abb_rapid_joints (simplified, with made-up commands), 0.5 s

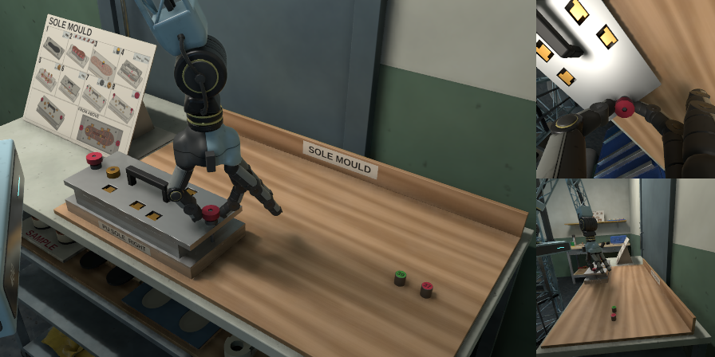R joints -49 31 -29 134 40 23 -7, 475 180 118, 0 0 -100, 99 -12 0, 26, tips 0 -28 175, 30 109 169, 0 22 178, -30 115 165. Torso joints 599. Base. Camera 314 -640 729, 26 79 -55, 95 -32 0
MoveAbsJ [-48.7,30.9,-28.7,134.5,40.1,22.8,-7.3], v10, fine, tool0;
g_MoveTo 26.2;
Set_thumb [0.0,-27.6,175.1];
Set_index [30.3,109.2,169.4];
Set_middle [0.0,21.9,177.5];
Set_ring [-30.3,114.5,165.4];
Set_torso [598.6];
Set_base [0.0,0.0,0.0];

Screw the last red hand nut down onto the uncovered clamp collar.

MoveAbsJ [-60.8,35.7,-43.1,134.6,54.6,29.2,39.3], v150, fine, tool0;
g_MoveTo 11.7;
Set_thumb [0.0,-5.0,166.4];
Set_index [30.3,101.6,174.1];
Set_middle [0.0,-13.0,160.7];
Set_ring [-30.3,100.0,174.4];
Set_base [-0.2,0.1,0.0];
